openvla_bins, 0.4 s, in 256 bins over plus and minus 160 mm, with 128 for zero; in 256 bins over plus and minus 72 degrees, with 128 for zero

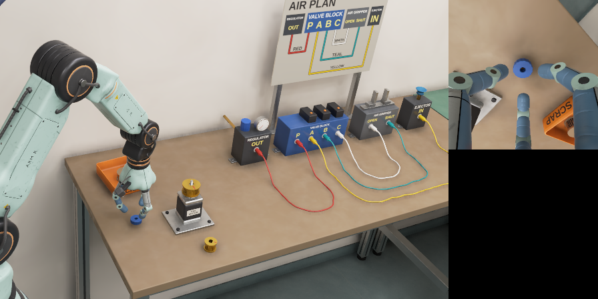R -239 159 1714, -11 82 56, -59 -51 63, 44, tips 0 -30 147, 26 15 147, -26 15 147. Base. Camera 2031, 11 -83 -55

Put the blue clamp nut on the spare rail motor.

128 131 130 128 126 126 79 128 128 128 128 128 128 128 128 128 128 128 128
